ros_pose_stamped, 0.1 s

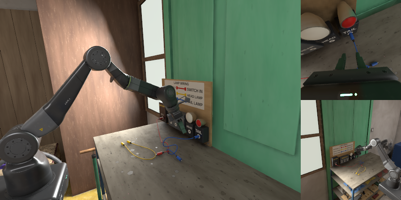R 769 21 109, 36 -7 -93, -20 -98 0, 31. Base. Camera 354 -707 450, 31 93 -20, 94 -33 -7
pose: {position: {x: 0.7692, y: 0.0211, z: 0.1090}, orientation: {x: 0.977, y: -0.101, z: 0.185, w: 0.019}}
gripper: {position: 0.0307}
base: {forward: 0.0000, left: 0.0000, turn_left: 0.000}

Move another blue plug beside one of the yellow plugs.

pose: {position: {x: 0.7523, y: 0.0347, z: 0.1062}, orientation: {x: 0.967, y: -0.177, z: 0.178, w: 0.032}}
gripper: {position: 0.0147}
